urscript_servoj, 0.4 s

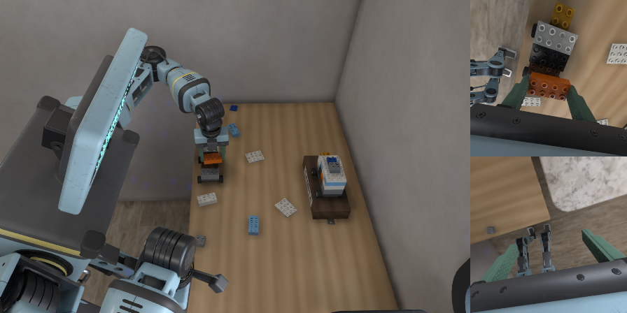R joints 151 52 -91 125 -62 98 -106, 377 -211 295, 0 0 -100, 0 -100 0, 110. L joints 129 81 -102 131 -91 86 -30, 372 360 109, 0 -1 -100, 98 18 0, 62. Torso joints 361. Base. Camera 502 -498 1066, -4 67 -74, 100 6 0
servoj([2.6272, 0.9053, -1.5912, 2.1730, -1.0762, 1.7058, -1.8425]) # right
rq_move(0) # right
servoj([2.2468, 1.4186, -1.7812, 2.2896, -1.5913, 1.5016, -0.5187]) # left
rq_move(110) # left
set_torso([0.361])
set_base([0.000, 0.000, 0.0000])

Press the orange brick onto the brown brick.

servoj([2.2381, 1.4646, -1.7778, 2.3285, -1.6022, 1.5047, -0.6033]) # left
rq_move(133) # left
